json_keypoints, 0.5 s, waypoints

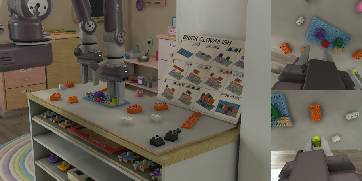R 359 -194 74, 0 -1 -100, 17 -98 1, 30. L 400 38 92, 0 -1 -100, 30 -95 1, 46. Base. Camera -455 -1345 472, 60 76 -25, 79 -62 -1
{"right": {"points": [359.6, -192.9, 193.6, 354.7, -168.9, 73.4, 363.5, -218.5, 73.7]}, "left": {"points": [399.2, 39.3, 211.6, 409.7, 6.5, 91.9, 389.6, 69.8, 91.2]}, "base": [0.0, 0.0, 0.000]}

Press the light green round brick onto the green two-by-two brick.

{"right": {"points": [430.0, -74.2, 190.8, 429.0, -64.4, 70.8, 430.5, -84.4, 70.8]}, "left": {"points": [328.8, 165.0, 211.8, 350.3, 140.0, 91.8, 307.5, 190.8, 91.9]}, "base": [0.1, 0.0, 0.000]}
